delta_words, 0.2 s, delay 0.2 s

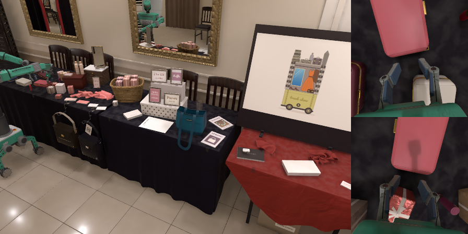R -1568 1280 2954, -27 96 9, 31 -1 95, 44. L -1798 1281 3030, 26 96 -9, -31 0 -95, 44. Base. Camera 1345, 0 52 85, 100 1 0

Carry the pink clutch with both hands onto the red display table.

R left 2 down 8 away 1 L down 6 tipaway 0 B500500500
